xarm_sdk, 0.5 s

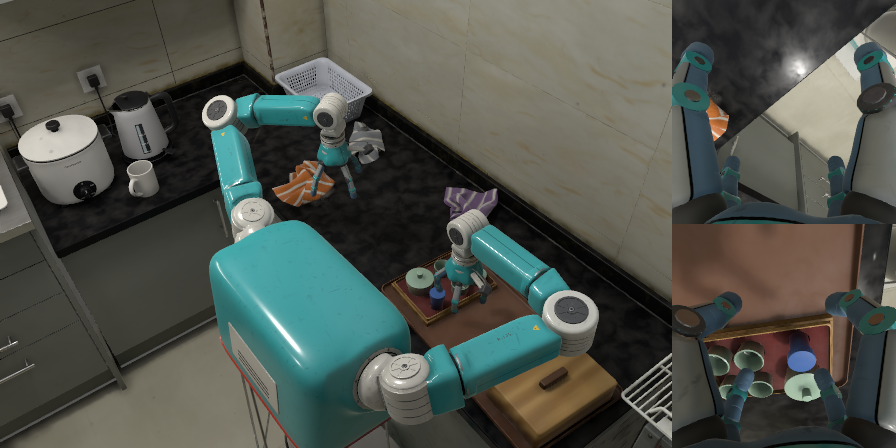R 394 -82 126, 0 0 -100, -50 86 0, 87, tips 0 -51 123, 50 0 123, 0 50 123, -50 0 123. L 339 331 242, 0 1 -100, 0 -100 -1, 126, tips 0 73 123, 73 0 123, 0 -73 123, -73 0 123. Base. Camera -329 -707 1259, 39 61 -69, 81 -59 -7
right.set_servo_cartesian([393.8, -82.5, 125.7, 180.0, 0.0, -149.7])
right.set_gripper_position(587)
right.move_thumb(0.0, -50.5, 123.0)
right.move_index(49.7, 0.0, 122.8)
right.move_middle(0.0, 49.9, 123.1)
right.move_ring(-49.9, 0.0, 123.1)
left.set_servo_cartesian([339.3, 331.4, 242.1, -179.7, 0.0, 0.0])
left.set_gripper_position(850)
left.move_thumb(0.0, 72.7, 123.1)
left.move_index(72.8, 0.0, 123.1)
left.move_middle(0.0, -72.8, 123.1)
left.move_ring(-72.8, 0.0, 123.1)
base.move(0.0, 0.0, 0.0)

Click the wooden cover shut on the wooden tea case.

right.set_servo_cartesian([400.6, -174.4, 129.5, 179.8, 0.1, -162.2])
right.set_gripper_position(595)
right.move_thumb(0.0, -51.2, 122.7)
right.move_index(50.4, 0.0, 122.8)
right.move_middle(0.0, 50.6, 123.0)
right.move_ring(-50.6, 0.0, 123.1)
left.set_servo_cartesian([339.2, 331.4, 242.1, -179.6, 0.0, 0.0])
